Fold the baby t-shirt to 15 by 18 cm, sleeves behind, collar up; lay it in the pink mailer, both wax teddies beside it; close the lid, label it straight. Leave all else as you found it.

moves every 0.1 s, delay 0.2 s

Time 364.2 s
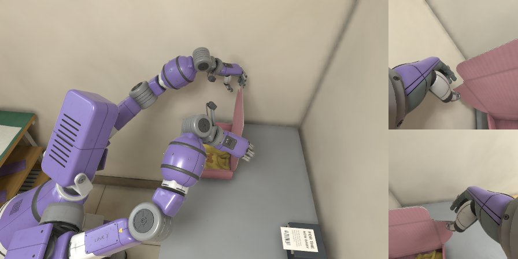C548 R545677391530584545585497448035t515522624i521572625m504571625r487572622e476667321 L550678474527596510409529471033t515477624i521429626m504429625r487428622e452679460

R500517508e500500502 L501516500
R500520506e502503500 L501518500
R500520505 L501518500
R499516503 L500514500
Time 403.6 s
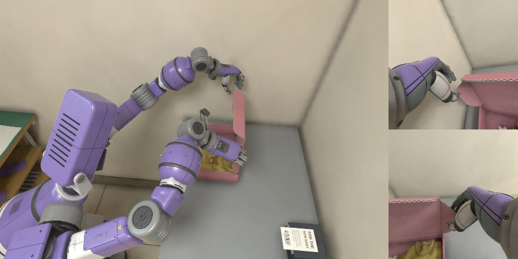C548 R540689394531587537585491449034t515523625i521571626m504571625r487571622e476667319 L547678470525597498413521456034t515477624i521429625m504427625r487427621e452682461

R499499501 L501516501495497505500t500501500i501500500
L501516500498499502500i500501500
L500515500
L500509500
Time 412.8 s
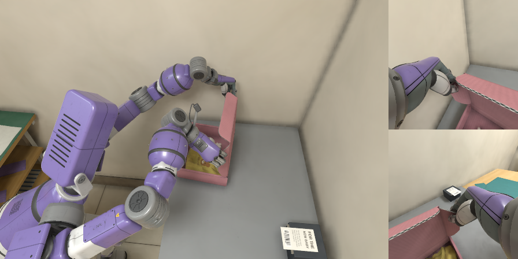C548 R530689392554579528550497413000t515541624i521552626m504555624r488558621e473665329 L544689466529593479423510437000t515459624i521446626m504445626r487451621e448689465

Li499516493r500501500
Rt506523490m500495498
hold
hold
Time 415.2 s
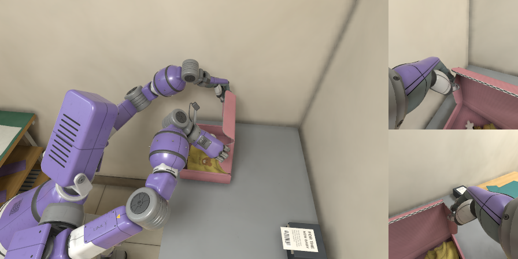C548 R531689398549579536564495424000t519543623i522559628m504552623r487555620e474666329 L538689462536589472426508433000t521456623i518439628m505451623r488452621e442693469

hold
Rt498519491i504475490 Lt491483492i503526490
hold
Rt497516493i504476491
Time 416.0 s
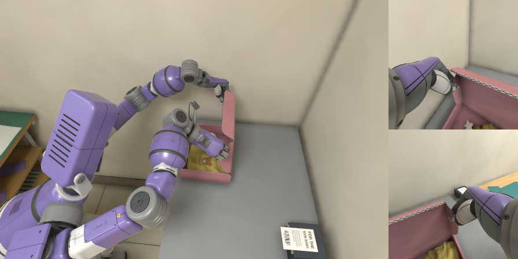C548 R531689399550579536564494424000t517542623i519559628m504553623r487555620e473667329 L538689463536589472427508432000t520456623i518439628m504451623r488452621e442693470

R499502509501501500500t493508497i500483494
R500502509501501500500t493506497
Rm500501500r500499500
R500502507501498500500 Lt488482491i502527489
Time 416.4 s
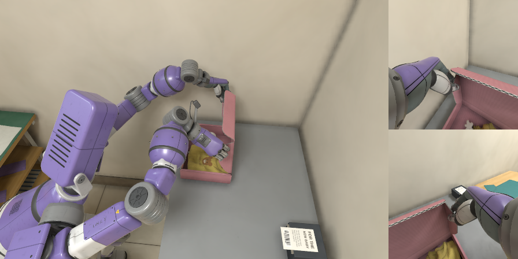C548 R531690400551579534560495420000t518542624i520560627m504552623r487556621e472666332 L538689463536589472427508432000t520457624i518438628m504450623r488452621e442693470

hold
hold
R499502507t497503499i500491498
Rt501500500i500499500
Rt500499500i500501500m500501500r500501500
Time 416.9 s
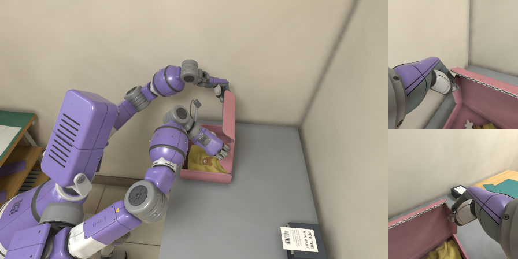C548 R532690400552579533559496419000t517541623i520560628m504553623r487555621e472666334 L538689463536589472427508432000t520457624i518439628m504450623r488452621e442693470

Rt500498500i500499499m500502500r500503500
Rt499498500i500497499m500502500
Rr500501500
Rt499496500i501496498m500503500r500503500
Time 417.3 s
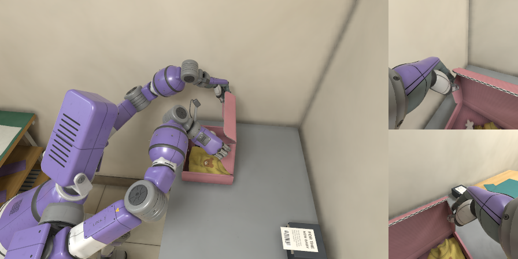C548 R531690401551579534560496420008t519540624i519569629m504555623r487557621e472666334 L538689462536589471426508433000t519457624i518440627m504450623r488452621e442693470

Rt499496500i501495498m500502500
Ri501494498m500501500
Rt500499500i501492498
Rt500501500i501491498
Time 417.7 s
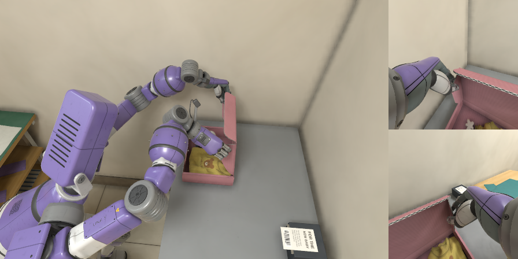C548 R531690401551579534560496420014t518536624i519571628m504558623r487560621e472666334 L538689462536589471426508433000t518457624i518440627m504450623r488452621e442693470

Ri501490498
Ri500489498
Ri500488498
hold
Ri501487498
Ri501487497
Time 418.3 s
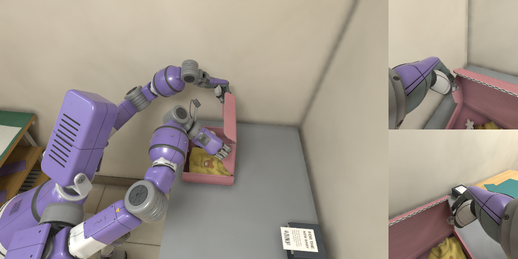C548 R531690401551579534560496420013t518536624i519569627m504557623r487560621e472666334 L538689462535589471426508433000t518457624i518440627m504450623r488452621e442693470

R499501503i501486497 L499503496499501500500
R496502503501498499500t500501499 L497503497498501499500
R494503504501497497500t500502499i501486497 L496504497498502498500
R494503504501496497500 L495504497498502498500
R493503504501496498500i501485496 L495504497498501498500
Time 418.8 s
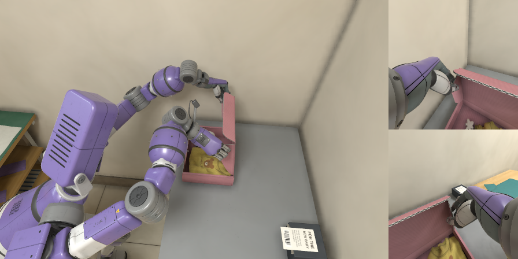C548 R531690401552578535560496420014t518535624i519568627m504557623r487560621e472666333 L537690462537588470426508433000t518457624i518440627m504450623r488452621e441694470

R494503504501496498500t499503499 L495504497499501498500
R494503504500496497500i501484496 L495505497499502497500
R494504505500496497500t499504499 L495505497498502497500
R493504505501496498500i500484496 L495505497498502498500
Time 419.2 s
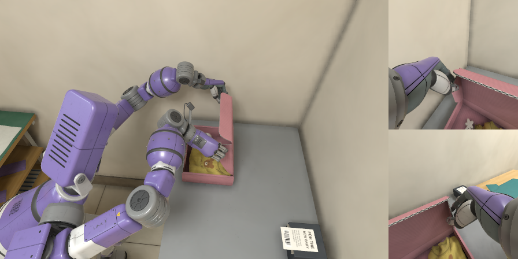C548 R528691401554575537562494422014t518534624i520568627m504557623r487560621e473666330 L535690462540586470427510433000t518457624i518440627m504450623r488452621e437695473

R494504505501496498500t499505499i500483496 L495505496498502498500
R494504505501496498500 L495505496498502498500
R494504505501496498500t500506499i501482496 L495505496498502498500
R494504505501496498500 L495505497498502498500
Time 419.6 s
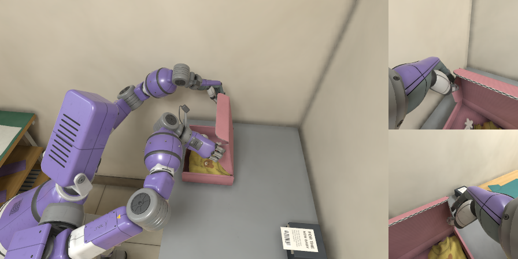C548 R526692401556573539564491424014t517534624i519568627m504557623r487560621e474667328 L533691462544584468427513433000t518457624i518440627m504449623r488452621e433697475

R494504505501496497500t500506498i501481495 L495505497499502498500
R494504505501496497500t500506498e500498497 L495505496499502498500
R494504505500496497500 L496506496498502498500
R494505505500496498500t500506498i500480494 L496506496498503497500
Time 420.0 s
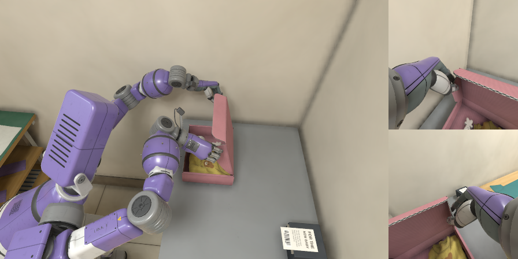C548 R524693401558570541565489425013t517535624i520568628m504557623r487560621e475667327 L530692463547582468428515432000t518457624i518440627m504449623r488452621e428698477

R494505505501496498500 L495506496498503497500
R494505506501496498500t500507498i500479494 L495506496498502498500
R494505506500496497500i501480494 L496506496498502498500
R494505506500496497500i501479493 L496506496499503497500
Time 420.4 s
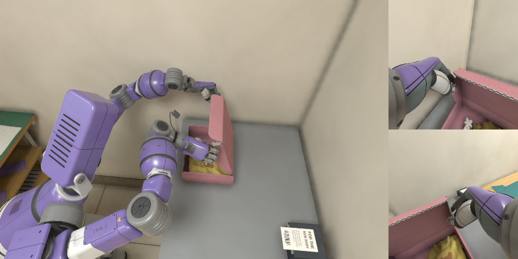C548 R521694401560567543567487427013t517534624i519568628m504557623r487560621e475667325 L528693463551579466428517433000t518457624i518440627m504449623r488452621e423698479

R494505506501496498500t501508497 L496506496499503497500
R494505506501496498500e504509499 L496506496498503498500
R495506506500496498500t501509497i501478493e504509498 L496507495498503498500
R495506506500495498500e504509498 L496507495498503498500
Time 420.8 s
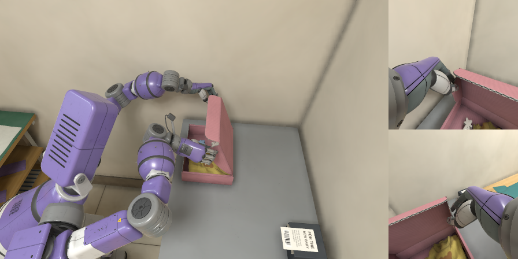C548 R519695401563564544567484428013t517535624i519568627m504557623r487560621e475667325 L526695463554577466429520433000t518457624i518440627m504449623r488452621e418698480

R497504506e503507499
Ri500478493 L500504494
Rt501509497
Rt501510497i500477492
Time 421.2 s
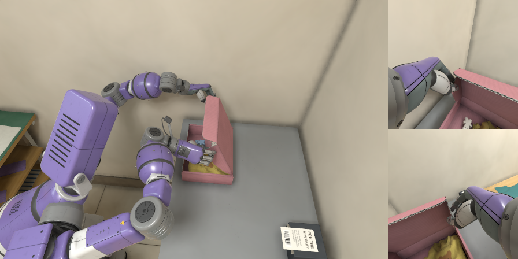C548 R518696401564563545568481429013t518535624i520567627m504557623r487560621e476670324 L525696464556575465429522433000t518457624i518440627m504449623r488452621e413698481

R499502506501497500500
R497503506501497498500 L499505494499503500500
R495505507500496497500i499476492 L497506495499503498500
R494505507500496496500 L496507495498504498500
R495506507501496496500t501510497 L496507495498504498500m501505498
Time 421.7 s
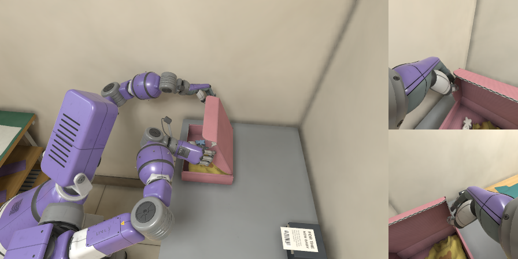C548 R518697401565561545568481429012t518535624i521567627m504557623r487560621e477671324 L524696464557574464429522433000t518457624i518440627m504449623r488452621e412697481

R495507506501496496500t501510497i501476492e503509500 L496507495499503498500
R495507505501496497500e504513501 L496507494499503498500
R495507506501496497500i501475492e504512499 L496507494498504498500
R495506506500496496500t500510497e503510500 L496507494498504498500
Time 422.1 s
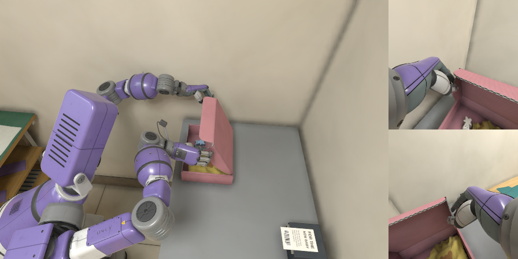C548 R515698401568556547567477430012t518536624i519567627m504557623r487560621e477672324 L522697464559572463429525434000t518458624i518440627m505449624r488452621e407696482

R495506506500496496500e502508502 L497507494498504498500
R495506506500496496500e503510500 L497507494498504497500
R495507506501496496500i500474492e503510500 L497507494498504497500
R495507506501496496500i500474491e503510501 L496508494498504498500
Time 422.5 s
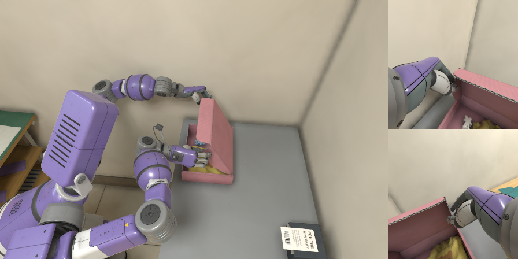C548 R514700401571552548567473431011t518536623i520567627m504557623r487560621e478676324 L521699464562569462430527434000t518458624i518440627m505449624r488452621e403695482

R496507506500495497500e502509500 L497507494499503498500e496499500
R496508506499495497500t500509498e502510499 L497508494499503498500e492497500
R497507505500496497500e502510500 L497507494498504497500
R496508505500496497500i503474491e502511500 L497507494498504497500
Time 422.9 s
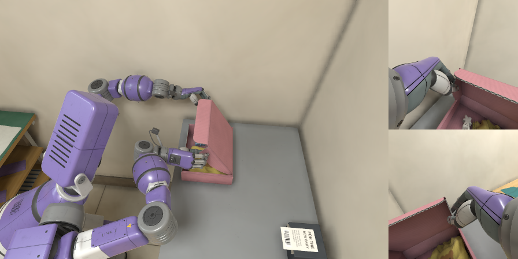C548 R512701402573547550566469432011t517537623i517567627m504557623r487560621e479680324 L519701465564566461430529435000t518458624i518440627m505449624r488452621e398694482

R496508505500495497500e502510499 L497507494498504498500
R497507505500495498500e502510498 L498507494499504498500
R496506506499495497500e502510498 L498508494499504498500
R495506506499495496500t498510496e501508500 L497508493498504498500
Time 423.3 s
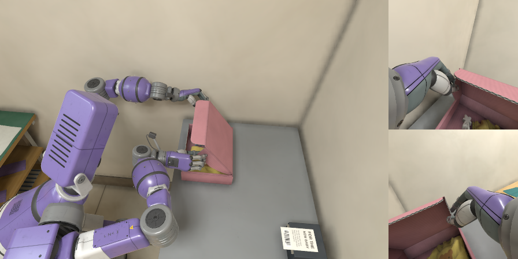C548 R510704401574543552566466433011t519536624i520566627m504557623r487560621e480684324 L517702465567562459431532435000t518458624i518440627m505449624r488452621e395692482

R496506506499495496500t497510496e501508500 L497508493498504498500i501525490m500506496
R496506506500495497500e501508499 L497508492499504497500
R496507505499495497500t496509497i499474490e501508499 L497508493499504497500
R496506506499495496500 L497507493499504497500
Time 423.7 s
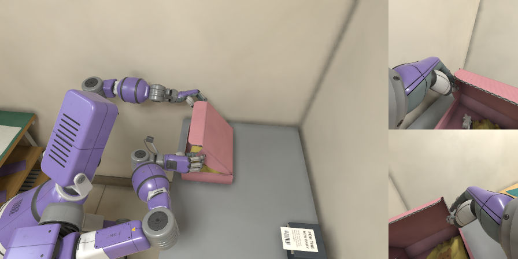C548 R509706401575539553566462435010t520537624i521566627m504557623r487560621e481688324 L516704466569559458432534435000t518458624i519440627m505448624r488452621e392691481

R497506506499495496500t496509497 L497507493499505498500
R496506506499494497500 L497507492499505498500
R496507505499494497500t496509497e501506497 L497508492499504498500
R496507505498495497500e501507498 L497508492499504497500
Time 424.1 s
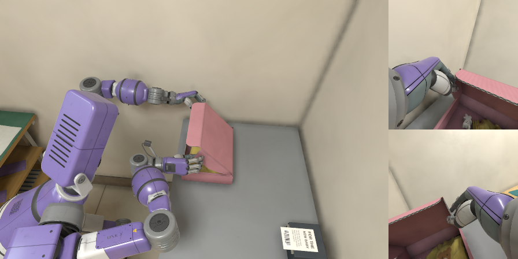C548 R507708401576535555565459437010t519537623i520566627m504557623r487560621e481691323 L514706466571556457433537436000t518458624i520440627m504448624r488452621e389691481

R497507505498495497500e501505497 L497508493499504497500
R497507505498494497500e501504496 L497508493499504497500
R496507504498494498500t495511496 L497508492499504498500
R496508504498495498500t495512496 L497509493499505498500
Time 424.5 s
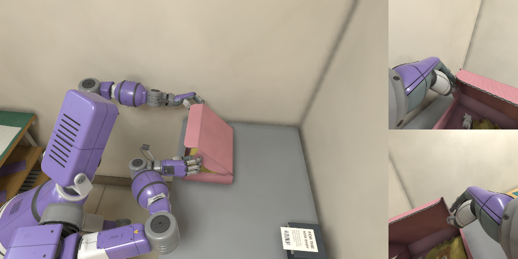C548 R506709401575532557565455439012t519535624i520566627m504557623r487560621e481693323 L513708467573552456434539436000t517458624i520440627m504448624r488452621e387692481

R496508504498495497500t495513496 L497509494499505498500
R496508504498494497500e501507496 L498509494500504498500
R496508503498494498500t494515495e501508494 L498508493500504498500
R497507503498495498500t494516495i499475491e501507495 L498508494499504498500
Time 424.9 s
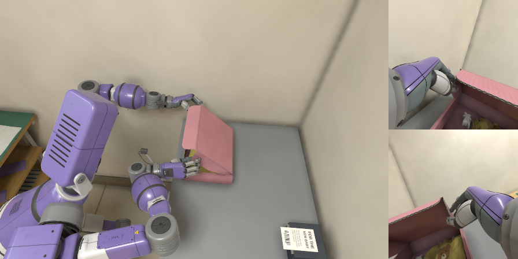C548 R505712401575529559565451442014t519533625i520565627m504557623r487560621e482694322 L511710467575548454435541436000t517459624i520440627m504448624r488452621e386696481

R497507503497495498500t494517494e501508494 L499508494500504498500
Rt494518494e501504495
Rt495518493i503478491
R500502503499497501500t495519493i504480492 L501503495500504501500
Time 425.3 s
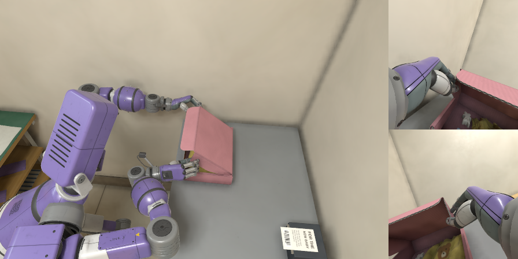C548 R503713401574527561565448444013t518533625i517563626m504557623r487560621e482698321 L510712467577544453436543436000t517459624i520440627m504449623r488452621e384700481

hold
Rt494519492i502481493
Rt494520492
Ri502482494
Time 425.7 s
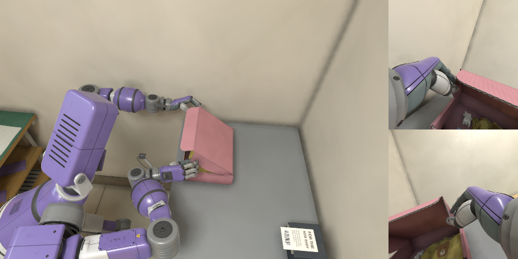C548 R503714401574528561565448445012t519533625i518562626m504557623r487560621e482699320 L511712467577544453436543436000t517459624i520440627m504449623r488452621e384700480

Rt494520492i502483495 L500503494
Rt494521491i502483495
Rt494521491i501483495
R500501504t492518492i502485494m500503501r500502500 L500503494500502500500t491482492i500522492m500505498
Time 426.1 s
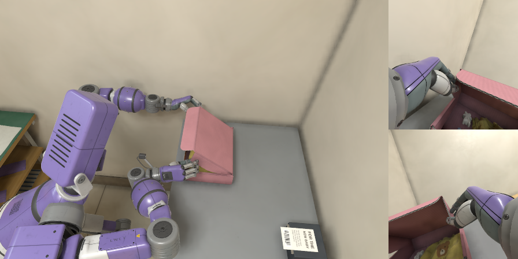C548 R503714401574528561565448445011t518534624i519563626m504557623r487560621e482699320 L510712467577544453436543436000t517459624i520440627m504449623r488452621e384700480

R499503504498496500500t492518492i502482492m500502501r500500501e500504497 L500504495498498499500t492484493i500521493m500504499
R499504503497496500500t491513493i502485492m500506501r500504500e501507493 L500504495497496498500t492486494i500519493m500503499
R500503500497497500500t499505498i500487494m500502501r500500501e501507492 L500503495497495497500t492487495i500518494
R499503499497497500500t503484505i500500499m500505501r500504500 L500502497497494497500t493488495i500516494m500501499
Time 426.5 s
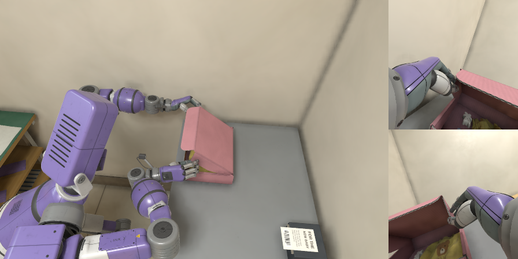C548 R503715401573528562566448446003t511541621i521559625m504559624r487561621e482700320 L510712467579542455439543433000t518459624i521440627m504449623r487452621e384702480

R499502498t505485506i501501500m500501500r500501500e500507492 L500502498497494497500t493489496m500501500e501503501
R499501496498498501500t505482505i501509502m500505500r500505500e500509491 L499502498497495498500i499515495
R498501494498499502500t503492502i502510503m500501500r500501500e501508489 L499502498498496498500i498514495
R498500491498499503500t502491501i502515504m500505500r500505500e500509487 L500501499499497499500t494490496
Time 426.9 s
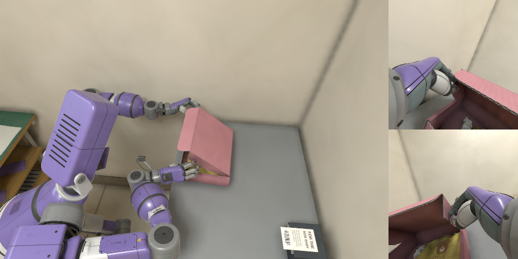C548 R502716400571531564568446450005t512537622i521550620m504564625r487564622e482702317 L511713466585537461448542425000t517460624i522442627m504450623r488452621e384705480

R498498486499499503500t502493500i501515503m500505500r500505500e500511482
R498499487499499503500t501495500i498511502e500509483
R499500493r500502500e499507492
Ri498501501e499503499
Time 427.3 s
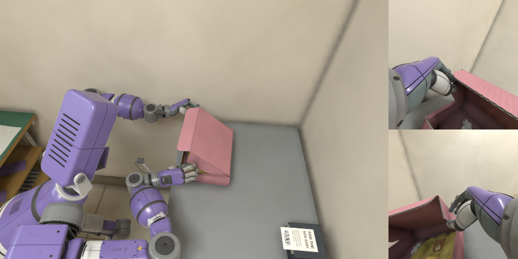C548 R501716396569535564571447453026t515526624i524565624m504568625r487569622e482706311 L510713466587535465452541422000t517460624i521442627m504450623r488452621e385706480

hold
Rt500499500i500501500m500501500r500501500
R499499497499500501500i500501500
R496497492498499502500e500501490
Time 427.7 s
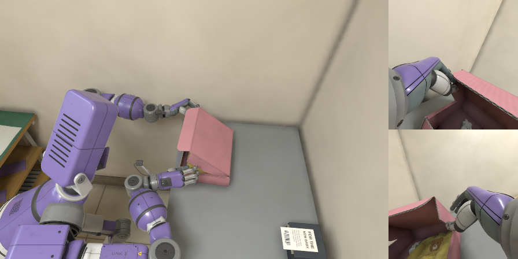C548 R501716395568536564572448453033t515523624i521570625m504570625r487571622e482708309 L510713466587535465452541422000t517460624i521442627m504450623r488452621e385706480

R494493488496497504500t500497500i500503500m500503500r500503500e500498485
R492489487493496506500t500499500i500501500m500501500r500501500
R492483491491495508500t500495500i500504500m500505500r500505500
R493478497491495509500t500499500i500501500m500501500r500501500
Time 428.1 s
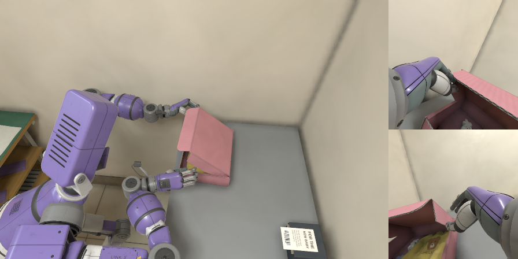C548 R499715391564542564575449458036t515521624i521573625m504573625r487573622e482708305 L511713466587535465452541422000t517460624i521442627m504450623r488452621e385706480

R494473502490494509500t500495500i500505500m500505500r500505500e501475497
R495470504490494509500t500499500i500501500m501500500r500501500e501471498
R497471506490494508500t500495500i500505500m500505500r500505500e499469502
R500475510491494508500t500499500i500501500m501500500r501500500e498466502
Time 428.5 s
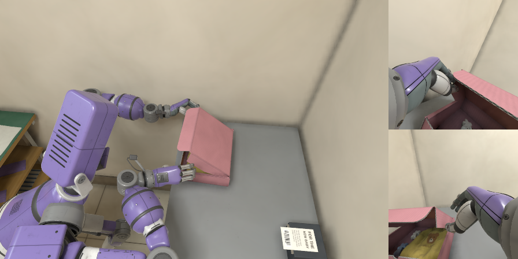C548 R496705390553559561584454471043t515518624i521576625m504576625r487577622e483700301 L511713466587535465452541422000t517460624i521442627m504450623r488452621e385706480

R504478518491495508500t500496500i500504500m500504500r500504500e498468509
R508481527492495507500t500499500i499500500m500501500r500500499e498477519
R510485535493495507500t500496500i500503500m500504500r500504500e497482528
R511489539493496507500
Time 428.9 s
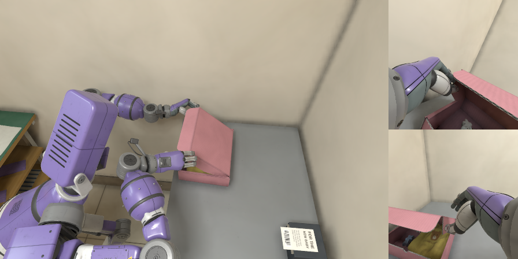C548 R496695395540572556591462484049t515515624i521579625m504579625r488579622e482686303 L510713466587535465452541422000t517460624i521442627m504450624r488452621e385706480

R509495539494497505500m500502500
R507502538495497504500e496494532
R506507533497498502500e493489526
R505511526498499501500e493487518
